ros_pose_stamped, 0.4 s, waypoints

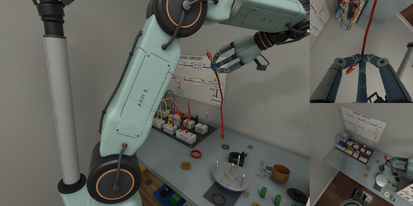R 427 -7 479, -6 84 -54, -100 -8 -1, 2, tips 0 -8 147, 7 6 146, -6 7 147. Base. Camera -153 -307 590, 61 70 -38, 74 -68 -5
pose: {position: {x: 0.4267, y: -0.0067, z: 0.4793}, orientation: {x: -0.646, y: 0.593, z: 0.350, w: 0.331}}
gripper: {position: 0.0016}
thumb: {thumb_x: 0.0000, thumb_y: -0.0083, thumb_z: 0.1474}
index: {index_x: 0.0066, index_y: 0.0056, index_z: 0.1465}
middle: {middle_x: -0.0065, middle_y: 0.0068, middle_z: 0.1466}
base: {forward: 0.0000, left: 0.0000, turn_left: 0.000}

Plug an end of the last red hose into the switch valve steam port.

pose: {position: {x: 0.4267, y: -0.0071, z: 0.4793}, orientation: {x: -0.646, y: 0.593, z: 0.350, w: 0.331}}
gripper: {position: 0.0221}
thumb: {thumb_x: 0.0000, thumb_y: 0.0156, thumb_z: 0.1322}
index: {index_x: -0.0186, index_y: -0.0107, index_z: 0.1251}
middle: {middle_x: 0.0176, middle_y: -0.0098, middle_z: 0.1262}
base: {forward: 0.0000, left: 0.0016, turn_left: 0.000}
